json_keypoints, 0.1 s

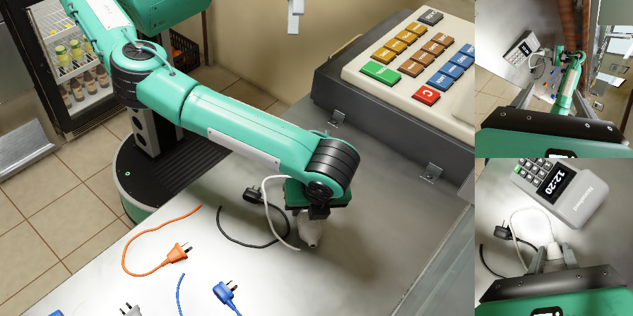R 775 -246 29, -22 19 -96, 67 74 -1, 35. L 584 -87 301, 53 -62 -58, 38 -44 81, 78. Camera 994 -676 712, -45 48 -75, 72 69 0
{"right": {"points": [801.0, -268.6, 144.1, 756.6, -266.4, 29.3, 793.4, -225.9, 28.9]}, "left": {"points": [520.3, -12.5, 370.4, 602.7, -108.2, 340.5, 565.3, -64.9, 260.6]}}

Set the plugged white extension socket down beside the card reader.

{"right": {"points": [800.8, -268.2, 143.8, 749.4, -273.8, 29.1, 800.3, -217.8, 28.5]}}
